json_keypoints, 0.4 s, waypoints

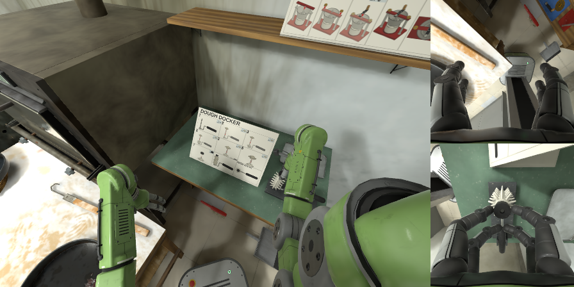R 392 -418 150, -1 -1 -100, 76 -65 0, 29, tips 18 -22 147, 18 23 147, -18 9 142, -18 -8 142. L 394 201 129, 0 0 -100, 0 -100 0, 126, tips 18 74 147, 18 -74 147, -18 -74 147, -18 74 147. Base. Camera 107 -19 813, 62 -15 -77, -24 -97 0
{"right": {"points": [392.5, -417.3, 269.6, 373.2, -402.1, 149.6, 410.5, -433.7, 149.6], "thumb": [18.5, -22.1, 146.6], "index": [18.4, 22.9, 146.7], "middle": [-18.4, 8.6, 142.4], "ring": [-18.4, -8.0, 142.4]}, "left": {"points": [394.4, 200.6, 248.9, 394.2, 127.6, 128.9, 394.1, 273.7, 129.0], "thumb": [18.4, 74.0, 146.6], "index": [18.4, -74.1, 146.5], "middle": [-18.4, -74.1, 146.5], "ring": [-18.4, 74.1, 146.5]}, "base": [0.0, 0.0, 0.000]}

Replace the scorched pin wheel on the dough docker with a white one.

{"right": {"points": [406.3, -421.0, 269.9, 378.6, -427.9, 149.9, 434.4, -415.8, 149.9], "thumb": [18.5, -26.3, 146.7], "index": [18.4, 26.2, 146.7], "middle": [-18.4, 24.5, 145.9], "ring": [-18.4, -24.4, 146.0]}, "left": {"points": [394.1, 200.7, 249.0, 394.0, 127.7, 129.0, 394.0, 273.8, 129.0]}, "base": [0.1, 0.0, 0.000]}
